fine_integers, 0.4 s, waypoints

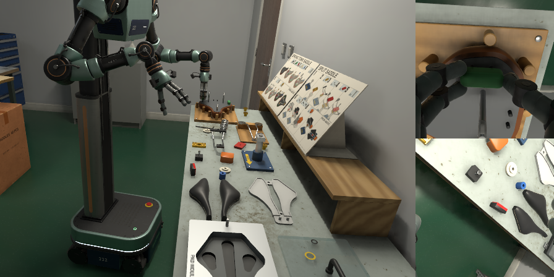R 380 -300 208, 55 -11 -83, 68 -51 52, 126, tips 0 -75 146, 12 74 147, -12 74 147. L 389 381 92, 1 1 -100, -17 99 0, 35, tips 0 26 145, 12 -26 146, -12 -26 146. Base. Camera 653 -1438 557, -11 92 -38, 98 15 9
37958,-30034,20765,23618,12870,6404,12610,0,-7490,14558,1152,7366,14673,-1151,7366,14673,38930,38067,9158,-2672,31171,81,3473,0,2607,14526,1152,-2582,14640,-1151,-2569,14637,0,0,0

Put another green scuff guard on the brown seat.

37972,-30027,20760,23614,12864,6417,12610,0,-7487,14560,1151,7360,14675,-1152,7360,14675,38989,38086,7755,-2672,31175,84,1978,0,1722,14294,1152,-1819,14459,-1151,-1806,14455,-12,5,0
